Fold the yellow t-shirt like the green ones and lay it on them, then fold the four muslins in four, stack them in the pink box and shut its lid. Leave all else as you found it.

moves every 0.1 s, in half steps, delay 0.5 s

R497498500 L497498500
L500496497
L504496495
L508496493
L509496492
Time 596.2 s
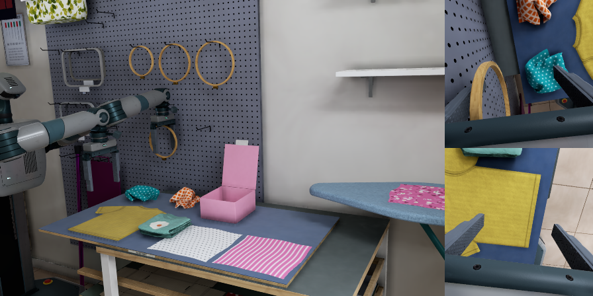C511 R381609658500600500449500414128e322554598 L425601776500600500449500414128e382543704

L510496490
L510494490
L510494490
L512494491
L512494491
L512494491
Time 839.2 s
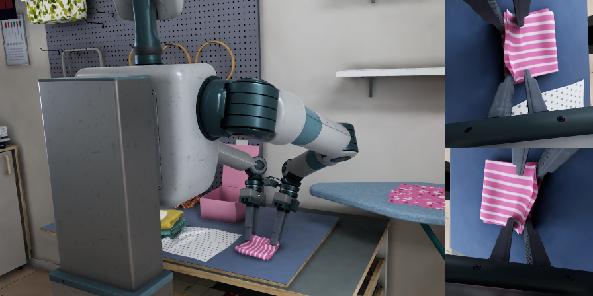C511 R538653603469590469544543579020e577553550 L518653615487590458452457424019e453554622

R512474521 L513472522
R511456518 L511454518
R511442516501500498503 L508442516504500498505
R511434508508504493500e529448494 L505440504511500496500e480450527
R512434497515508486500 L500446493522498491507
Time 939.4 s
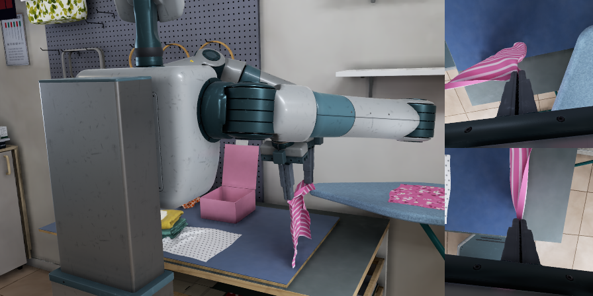C511 R545599564512598518586499449001e611535512 L567598600500600500554500584002e486500602

R453534520496502492500 L453534520e465514534
R456534520496502492500 L456534520496500495500e467512531
R457534518496502492500 L456534520
R460534518496500492500 L459534519496500495500
R460534518496500492500e454506556 L460534518
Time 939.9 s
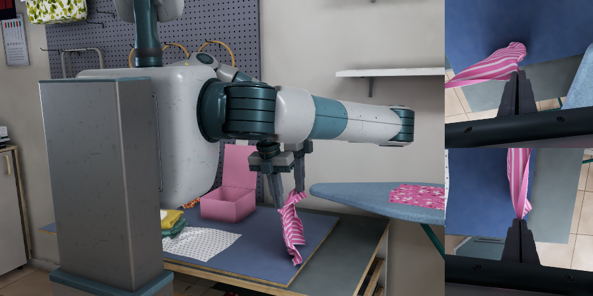C511 R538607568517598515585493448001e604540524 L560606603503600498554500584002e480502609

R460534518496500492500e452492559 L459534519496500495500
R460534518496502492500e450492558 L460534518496500495500
R461532519496500492500e449502552 L459534519
R461532519496502492500 L460534518496500495500
R461532519496500492500 L461532519
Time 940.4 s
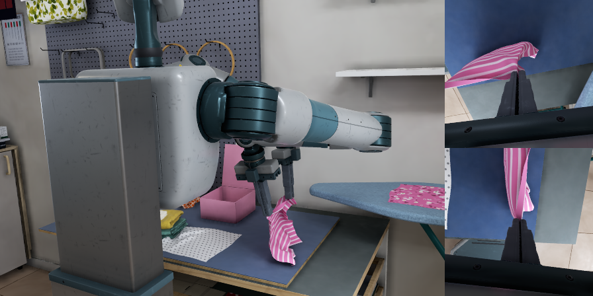C511 R530614572522597511584487448001e594545536 L552613607506600496554500584002e473503615

R461532516496500492500e447506545 L461532516496500495500
R461532516496500492500e443490550 L463532517498498493500
R463532517494502491500e442492549 L461532516
R463530517494502491500e441504543 L461532516498500493500
R464530516494502491500e443514537 L464530516496500495500
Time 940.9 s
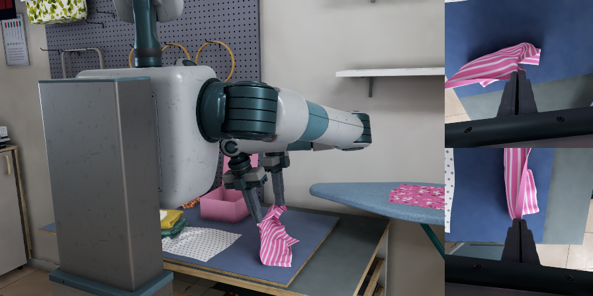C511 R523621575527596508583481448001e585546547 L544620611509599494554500584002e466507620

R465530514494500491500 L464530516496500495500
R465530514494500491500 L465530514496500495500
R465528514494500491500 L465530514498500493500
R465526514494502491500e439506532 L465528514498500493500
R466526512496502492500e437490535 L466528512498500493500
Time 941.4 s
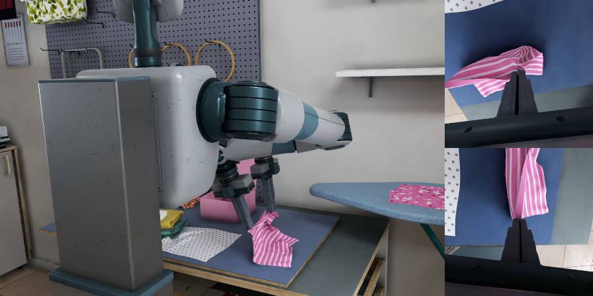C511 R516627579533594505581474448001e573546556 L537626614513599492554500584002e459510625

R468526513497502490500e438490534 L466528512496500495500
R469526512496500492500e440500528 L469528512496500495500
R469528512496500492500 L469528512496500495500
R472526511494500491500 L471526513496500495500e461536516
R472526511494502491500e460518510 L470526510496500495500e451546516
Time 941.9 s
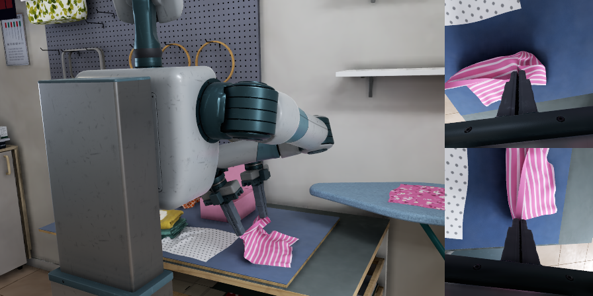C511 R509633582539592501579467449001e562550562 L531633617517598490554499584002e452514629

R470524510494502491500 L471526509496500495500e451550516
R473524510494502491500 L473524510498498493500
R471524509496500489500 L473524510498498493500
R474522508497500490500 L474522508498500493500
R475522507496500492500 L474522508
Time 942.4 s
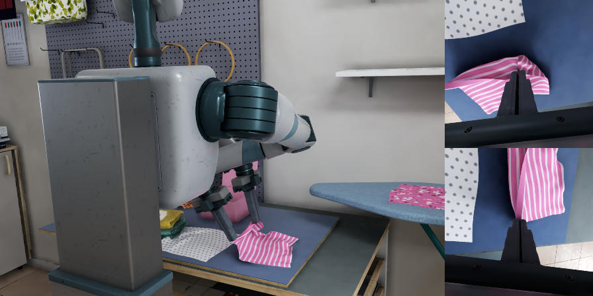C511 R503639585544590498577461449001e550550567 L524638620521597487554499584002e445519632

R478522506496500492500 L478522506498500496500
R481520506496502492500e450512503 L478522506498500496500
R481520506496502492500 L481522506496500495500
R484520505498500493500 L484520505
R489516502498500496500 L486516502
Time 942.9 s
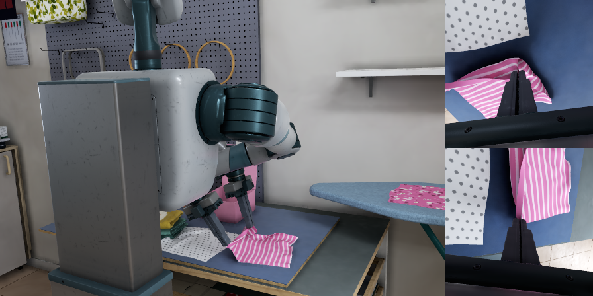C511 R497644587550586494573454450001e540555570 L519643623525596485554499584002e436526635

hold
hold
hold
hold
R496504499500500497500 L497506498500500497500
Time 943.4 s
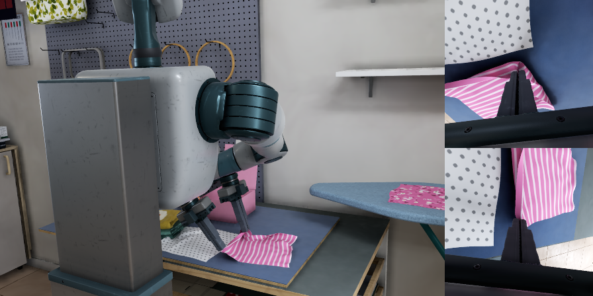C511 R493648589555583491570448451001e530558570 L515648624527595483554499584002e430530636

R492512501498500496500 L493512500
R489518502496500495500 L490518500
R489518502 L489518502500498497500
R493512500500500497500
L496508499
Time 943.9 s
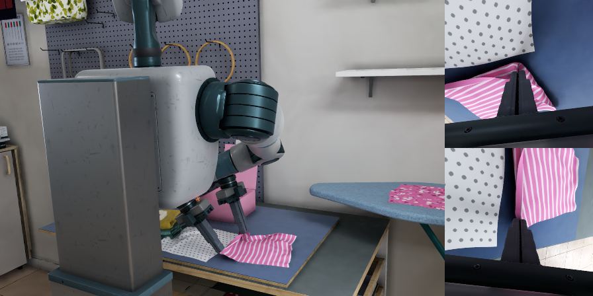C511 R493649589555583490570448452001e529559570 L514649624528595483554499584002e429531636

hold
L500500497500500500500
hold
hold
hold
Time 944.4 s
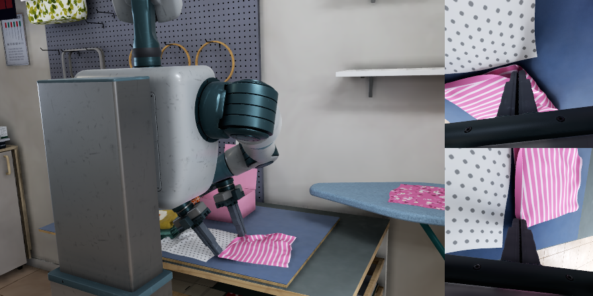C511 R491652589557581489569445452001e524561570 L512652625530594483554499584002e427534636

L501484498500500500519
R501496498 L498468499500500500520
R506490499 L493454502
R508484499 L486446505
R514476498 L481442509
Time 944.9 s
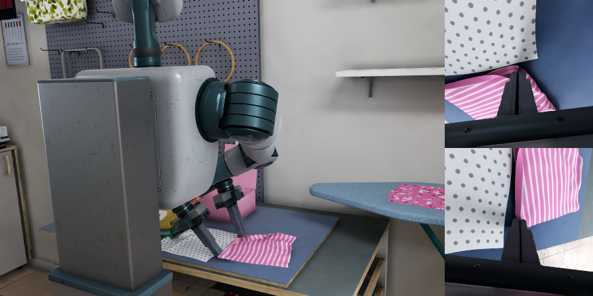C511 R491653589558581489568445452001e524561570 L512653625530594482553499584002e427534636

R518470499 L477442511e470464507
R521466498 L476446512500502500500e468466506
R523464499 L476450512500506500503
R523464499499498502500 L477456511503512500500
R521466498496496505500 L480462507506520499500
